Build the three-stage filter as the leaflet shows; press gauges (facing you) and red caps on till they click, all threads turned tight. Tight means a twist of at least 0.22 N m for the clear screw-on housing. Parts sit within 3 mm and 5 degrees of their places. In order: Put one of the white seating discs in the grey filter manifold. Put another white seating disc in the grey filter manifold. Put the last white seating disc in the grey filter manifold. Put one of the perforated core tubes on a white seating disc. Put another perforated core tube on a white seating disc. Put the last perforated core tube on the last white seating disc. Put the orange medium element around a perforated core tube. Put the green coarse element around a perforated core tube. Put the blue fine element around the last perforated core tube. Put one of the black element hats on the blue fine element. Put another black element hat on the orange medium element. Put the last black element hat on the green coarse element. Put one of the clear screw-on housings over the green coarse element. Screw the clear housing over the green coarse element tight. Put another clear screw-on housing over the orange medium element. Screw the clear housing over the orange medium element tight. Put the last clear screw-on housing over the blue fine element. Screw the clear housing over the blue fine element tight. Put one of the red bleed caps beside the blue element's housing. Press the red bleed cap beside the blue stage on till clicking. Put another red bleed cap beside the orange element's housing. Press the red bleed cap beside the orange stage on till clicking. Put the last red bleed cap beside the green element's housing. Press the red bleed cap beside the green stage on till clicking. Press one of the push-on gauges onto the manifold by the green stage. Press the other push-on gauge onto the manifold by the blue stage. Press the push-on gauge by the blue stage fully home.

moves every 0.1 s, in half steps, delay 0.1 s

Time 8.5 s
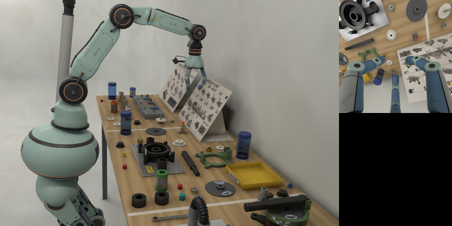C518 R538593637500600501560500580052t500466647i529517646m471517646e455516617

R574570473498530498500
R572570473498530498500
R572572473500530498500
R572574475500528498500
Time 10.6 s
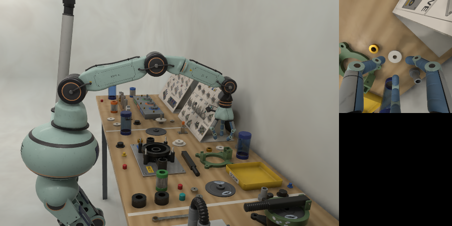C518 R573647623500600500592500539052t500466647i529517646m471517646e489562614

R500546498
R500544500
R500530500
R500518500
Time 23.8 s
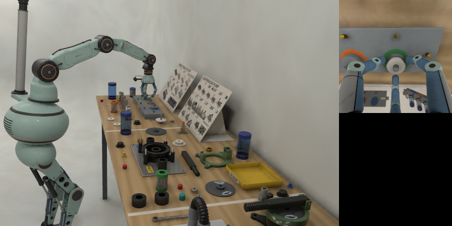C518 R470647804499600500525500597054t500465647i530517647m470517647e404558754

R500476500
R498452496
R486440472500502500500
R471444444500504500500
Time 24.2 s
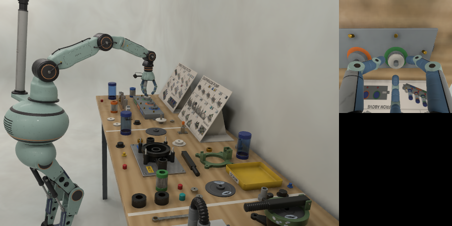C518 R469639801500600500525500597054t500465647i530517647m470518647e402551751

R461454424500506500500
R457468414499506502500
R454476411499506502500
R455482410499508502500
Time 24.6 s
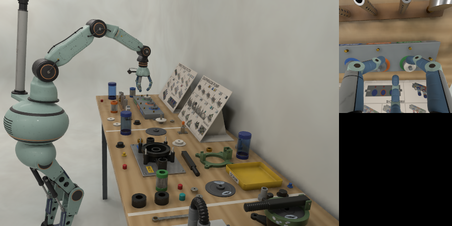C518 R461631786500600501529499596054t500465647i530517647m470518647e396535743

R455486410499508502500
R453486408499506502500
R455486410499506502500
R455488410497506500500
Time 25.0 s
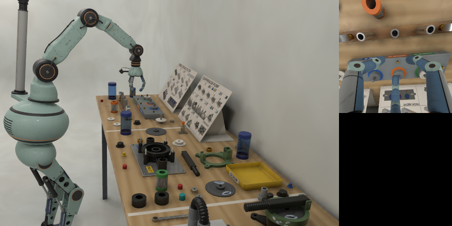C518 R450628763500600501534499594054t500465647i530517647m470518647e385518730

R454490411497506500500
R454488411499508502500
R455488410499508502500
R456490408499506502500
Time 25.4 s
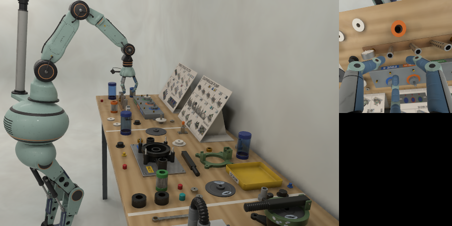C518 R439625744500600501539499592054t500465647i530517647m470517647e375509720

R455496410499506502500
R455502410499506502500
R455514412497508500500
R457528416497508500500
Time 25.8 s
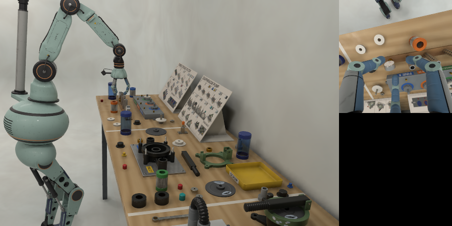C518 R429626724500600501544499590054t500465647i530517647m470517647e367504713

R462550427500506500500
R471568441500506500500
R483574465497506500500
R493566485497504500500
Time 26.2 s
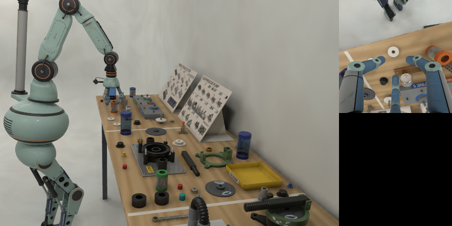C518 R423640711500600501548500588054t500465647i530517647m470517647e372506711

R496546495
R498524499
R500510500
R500504500
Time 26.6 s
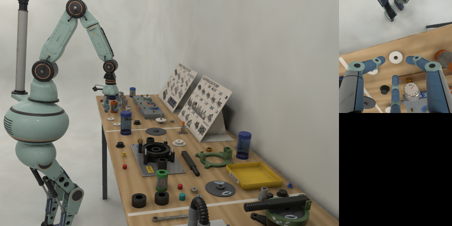C518 R423646711500600500549500587054t500465647i530517647m470517647e378509711

R500502500
hold
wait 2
R502518501
R504538501
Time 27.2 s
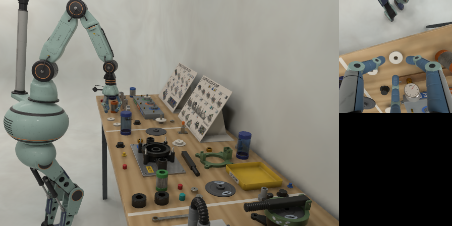C518 R423647711500600500549500587054t500465647i530517647m470517647e380510712

R507548500
R504550501
R502538501
R500524500
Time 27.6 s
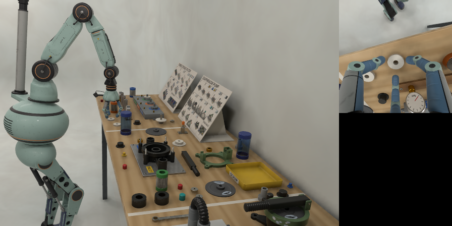C518 R424657711499600500549501587054t500465647i530517647m470517647e389516712

R500512500
hold
hold
R500504500m501500500
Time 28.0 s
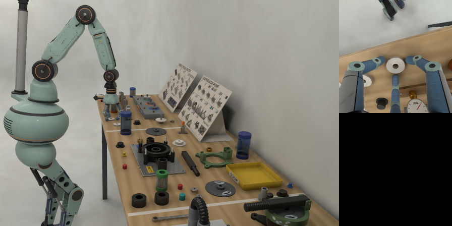C518 R424659711500600500549500587054t500465647i530517647m470517646e390517713

hold
hold
Rt500505500i496498500m504498500
hold
R500502500t500505500
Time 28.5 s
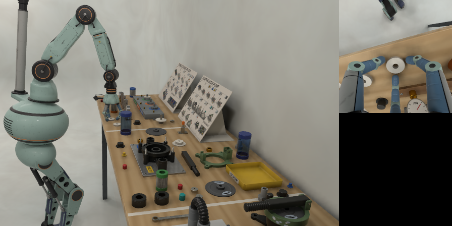C518 R424659711500600500549500587051t500468647i530517646m471517646e390517713

Rt500505500i496498500m504498500
Rt500505500i496498500
Rt500505500i496498500m504498500
Rt500506499i496498500
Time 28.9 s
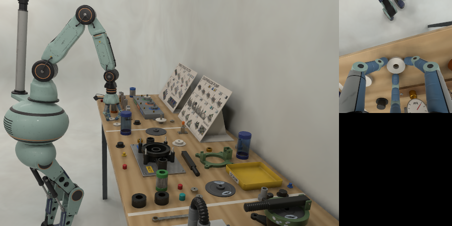C518 R424659711500600500549500587042t500473647i526515646m474515646e390517713

Rt500502499i499499500m501500500
Rt500504498i495496498m505497498
Rt500505498i493496497m507496498
Rt500506498i492496497
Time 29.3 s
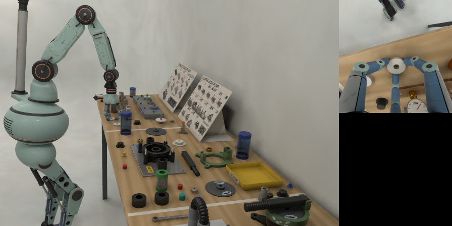C518 R424659711500600500549500587039t500474646i525514646m475514646e390517713

hold
hold
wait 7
R498476499
R500446500
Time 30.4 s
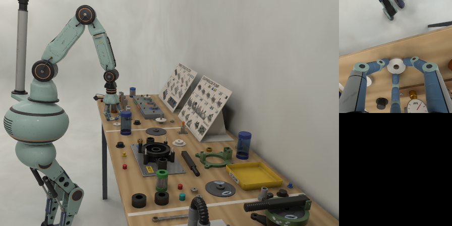C518 R424659711500600500549500587039t500475646i524515646m475514646e390517713

R503418502500496500500
R511406508500494500500
R525402516500492500500
R540410527499492502500
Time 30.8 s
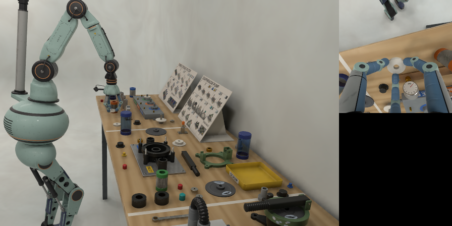C518 R426641712501600500546500589039t500475646i524515646m475514646e373507711

R559424538499490502500i494495498m508497497
R573442546502490501500
R583464553502492501500
R589484558500492500500
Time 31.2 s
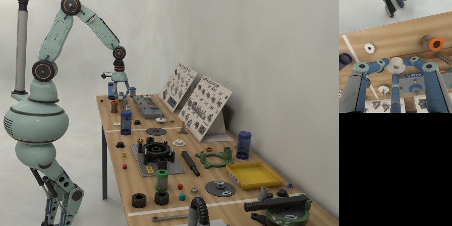C518 R439625721500600500540500592039t500475646i525514646m476515646e374508713

R591498559500492500500
R592506557500492500500
R589512558501490498500
R589516558501490498500i492497498m506496498
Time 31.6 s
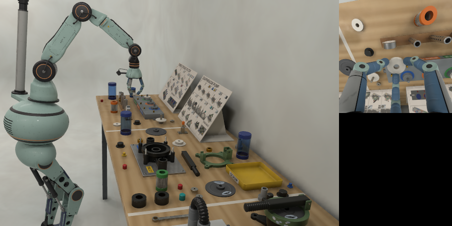C518 R456625732499600499535501594039t500475646i525514646m476515646e385515718

R589520558501492498500
R587524557501492498500
R579532551501492498500
R566540541501494498500
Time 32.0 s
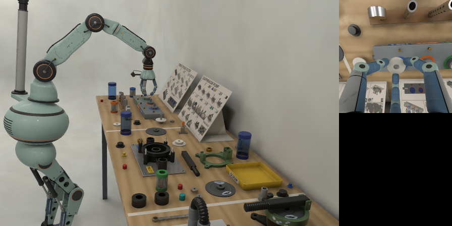C518 R477629746499600499527501596039t500475646i524515646m476514646e403533725

R541540528502496497500
R518536513502496497500
R503528502
R500522500
